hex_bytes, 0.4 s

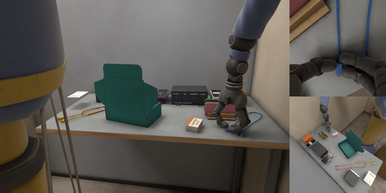R 333 396 732, -2 100 2, 63 3 -78, 6, tips 0 -13 157, 15 12 160, -15 18 160. Base. Camera 400, -1 31 95, 100 5 0

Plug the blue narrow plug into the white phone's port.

8057FD7FA800800800F8E80082D80D8007EB7F1800800800800800800
